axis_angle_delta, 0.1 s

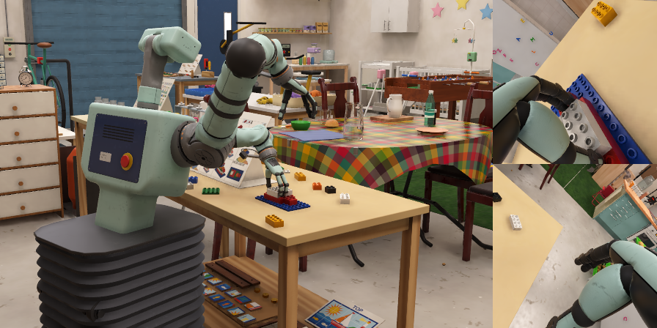R 371 -312 341, 0 0 -100, 91 -42 0, 81, tips 13 -10 103, 18 89 104, 3 90 105. L 558 -92 41, 3 -2 -100, 24 97 -2, 59, tips 11 -3 104, 17 -74 105, 3 -75 105. Base. Camera -1006 -1324 563, 74 64 -21, 66 -75 0

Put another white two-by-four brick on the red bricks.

right position: 0.1 -0.1 0.0; rotation: -0.45 -0.88 -0.17 0.1; thumb: 0.0 0.0 0.0; index: 0.0 0.0 0.0
left position: 0.0 0.1 -0.1; rotation: 0.87 0.46 -0.16 0.4; gripper: 6.0; thumb: 0.0 0.0 0.0; index: 0.0 0.0 0.0; middle: 0.0 -0.1 0.0
